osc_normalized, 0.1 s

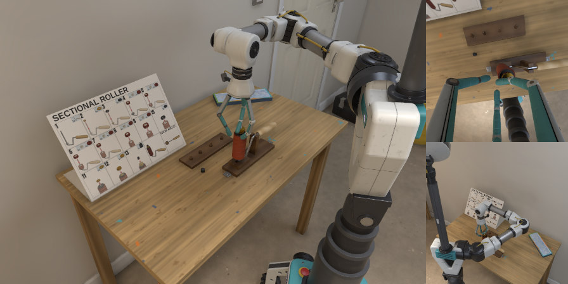R 410 -134 946, 0 1 -100, -91 -41 -1, 24, tips 0 -25 200, 5 0 193, -21 12 199. Base. Camera 240 731 1555, 23 -77 -59, -96 -29 1

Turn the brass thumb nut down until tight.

[0.002, 0.010, 0.002, 0.000, 0.000, 0.000, 0.25, 0.000, 0.000, 0.000, -0.002, 0.009, -0.004, 0.000, 0.000, 0.000, 0.000, 0.000, 0.000]
